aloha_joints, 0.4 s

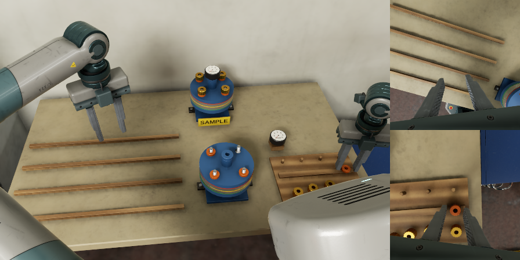R joints 103 66 -107 122 -89 83 -108, 493 -368 886, 0 0 -100, -30 -95 0, 39. L joints 115 49 -100 101 -72 96 -107, 586 296 1063, 0 0 -100, 36 -93 0, 50. Torso joints 640. Camera -33 176 1688, 68 -11 -73, -17 -99 -1
[2.008, 0.850, -1.745, 1.765, -1.261, 1.667, -1.872, 0.39, 1.789, 1.158, -1.870, 2.123, -1.554, 1.440, -1.885, 0.30, 0.640]

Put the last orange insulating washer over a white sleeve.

[2.008, 0.850, -1.745, 1.765, -1.261, 1.667, -1.872, 0.39, 1.776, 1.158, -1.873, 2.121, -1.568, 1.430, -1.885, 0.30, 0.640]
